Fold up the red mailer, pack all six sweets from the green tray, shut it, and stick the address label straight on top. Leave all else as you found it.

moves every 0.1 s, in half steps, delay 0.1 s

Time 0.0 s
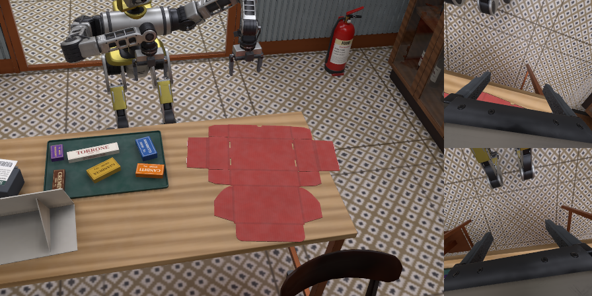C546 R443814658500600500596500527110e374771641 L541808666500600500596500527110e537753738

hold
R500496500 L500496500
R500484500e500484500 L500484500e500484500
R500466500e500466500 L500466500e500466500
R500454500e500456500 L500452500e500456500
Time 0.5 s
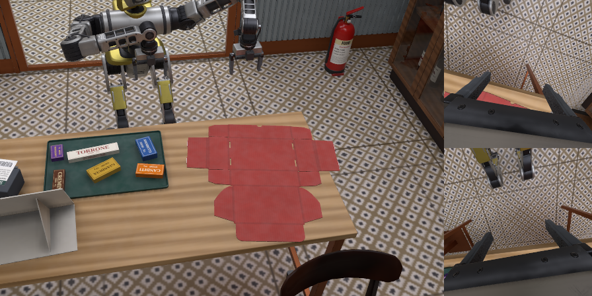C546 R443811658500600500596500527110e374770642 L541805666500600500596500527110e537752738

R500446500e500452502 L500446500e498454500
R500452500e500456502 L500452500e498456500
R500460500e500460500 L500460500e500460500
R500464500e500462500 L500464500e500460500
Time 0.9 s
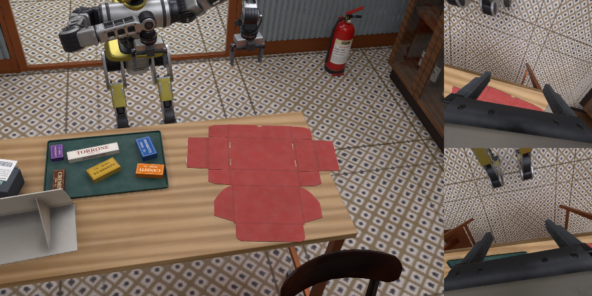C546 R443801658500600500596500527110e374760642 L541794666500600500596500527110e537742738

R500462500e500460500 L500462500e500460500
R500460500e500460500 L500460500e500460500
R500462500e500462500 L500462500e502462500
R500472500e500466498 L500474500e504464499
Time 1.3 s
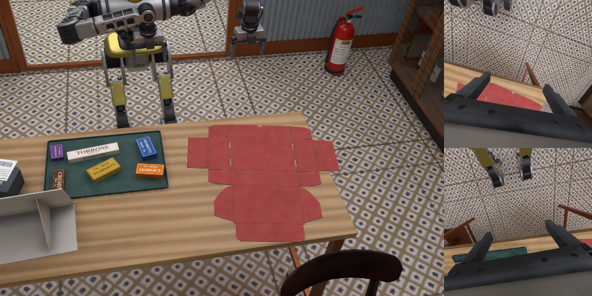C546 R443792658500600500596500527110e374751642 L541786666500600500596500527110e537733738

hold
L500498500
L500500500
hold
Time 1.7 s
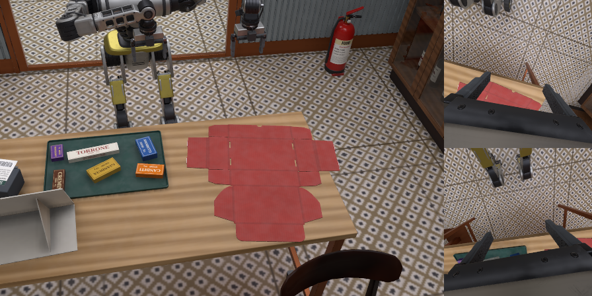C546 R443790658500600500596500527110e374747641 L541784666500600500596500527110e537728738

hold
hold
B500500505
B499500513
B499500523
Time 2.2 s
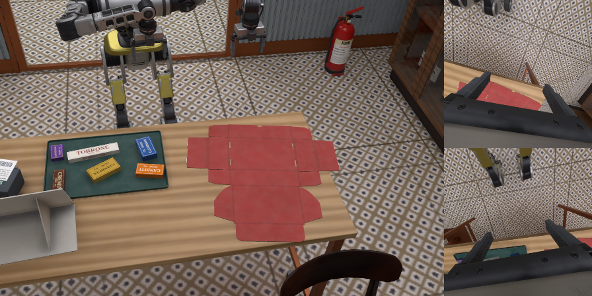C546 R443790658500600500596500527110e374747641 L541783666500600500596500527110e537728738

L502500502 B499500532
R502500500 L502500502 B498500540
B497500548
B497500556
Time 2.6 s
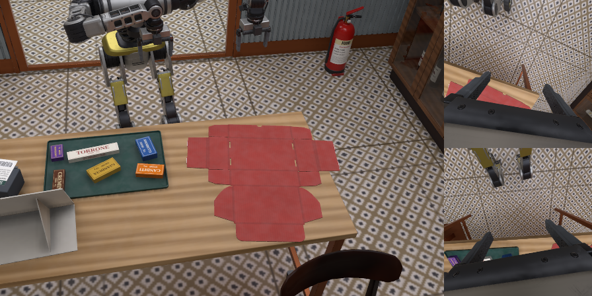C546 R450790662500600500593500536110e383747638 L548783678500600500593500536110e537729750

L500500502 B497500563
B497500568
B497499573
R500498502 B497499576
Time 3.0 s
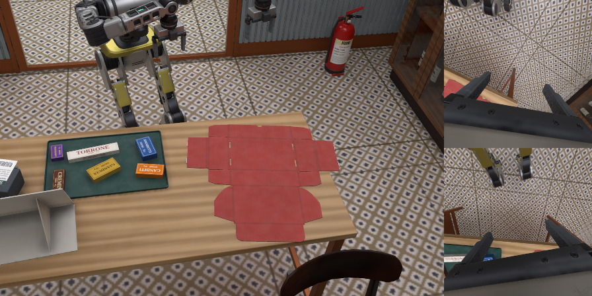C546 R464790670500600500585500553110e402747635 L556783705500600500585500553110e532729774

B496500579
B496500581
L500500502 B496500581
B496500580
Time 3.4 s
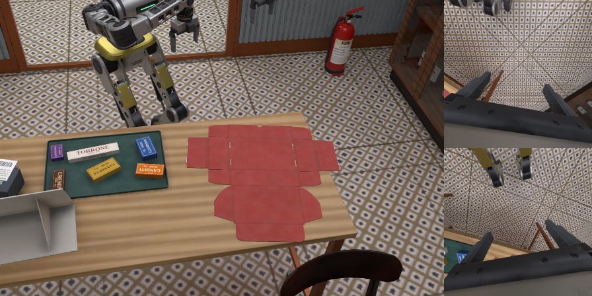C546 R477790683500600500572500569110e427747636 L560783736500600500572500569110e520729801

B496500579
B497499576
B497499572
B497500567
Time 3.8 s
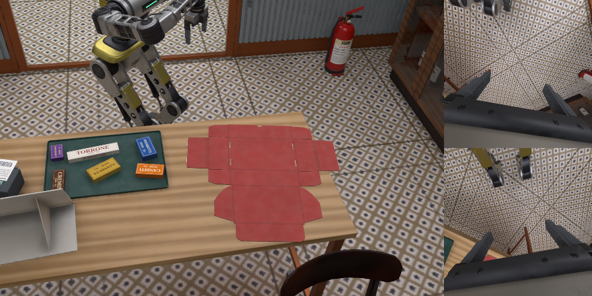C546 R489789703500600500551500586110e451747643 L555783776500600500551500586110e502729826

B497500561
L500500500 B497500554
B498500547
R500500498 B498500539
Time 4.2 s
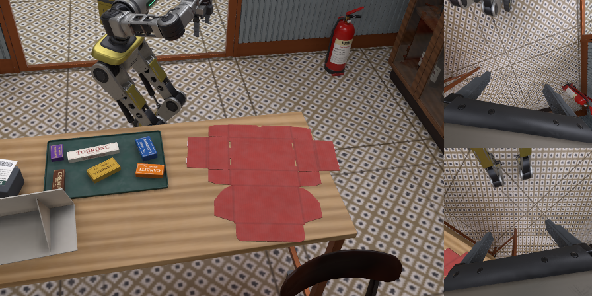C546 R494789718500600500534500594110e468747652 L545783803500600500534500594110e484729841

L502500498 B499500530
B499500521
B500500511
R500500498 L502500498 B502500501
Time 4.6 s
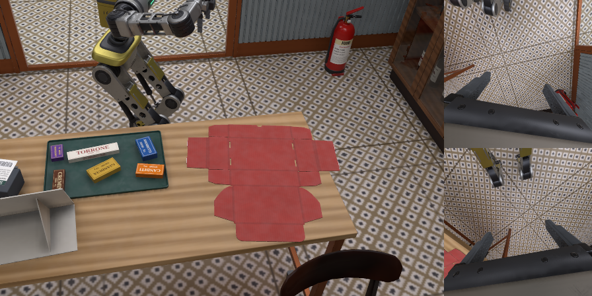C546 R496789726500600500525500597110e476747658 L538783815500600500525500597110e474729847

B508500490
B518500478
B530499465
L504502497 B540498454
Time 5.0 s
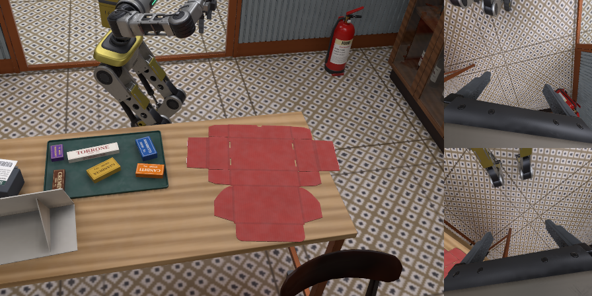C546 R498789723500600500527500596110e477747655 L543783811500600500527500596110e480728845

B547498444
B554497436
R500502498 L500500498 B559496430
B563496426
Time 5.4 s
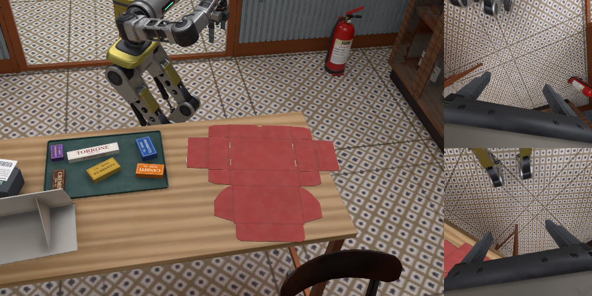C546 R513789703500600500543500590110e480747639 L571783782500600500543500590110e514728826

B564496424
B564495424
L500500498 B562495426
B559496430
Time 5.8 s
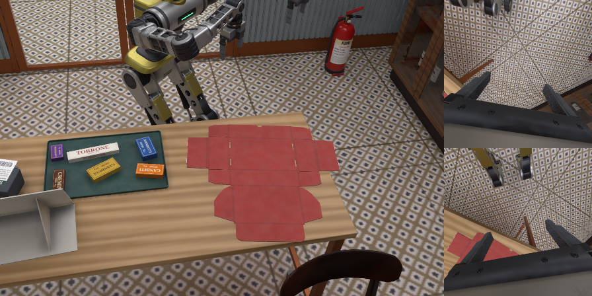C546 R527790671500600500562500578110e481747617 L602783735500600500562500578110e556728791

B554497435
B547497443
L498498502 B539498453
R498498502 L499498504 B530499465
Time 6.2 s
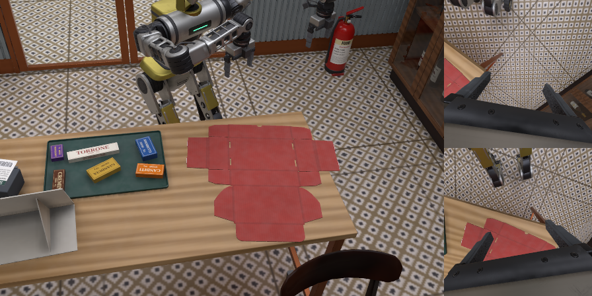C546 R532790645500600500575500566110e477747598 L618783693500600500575500566110e585728753

B520500476
L501500504 B509500488
R500498502 L499498504
hold
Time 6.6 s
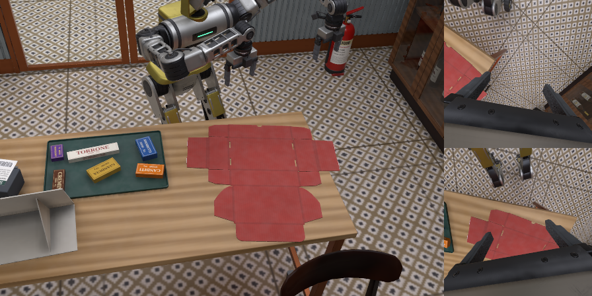C546 R533790630500600500581500558110e474747590 L623783670500600500581500558110e594728737

L500500502
hold
hold
hold
